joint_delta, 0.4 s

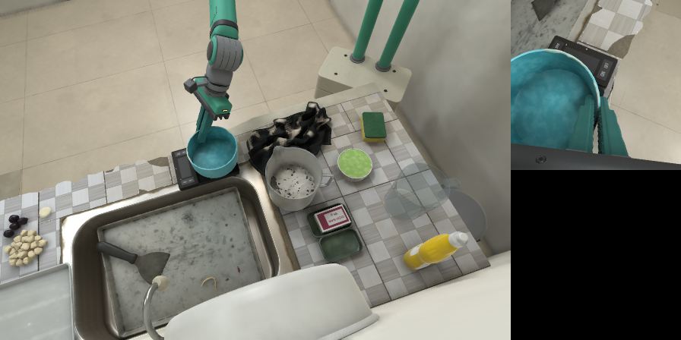R joints 90 87 -105 120 53 -64 -110, 565 -323 67, 45 -19 -87, -49 -87 -6, 7. Camera 915 91 856, -37 -24 -90, -47 88 -5

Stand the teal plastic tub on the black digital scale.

R501499499500499501500525
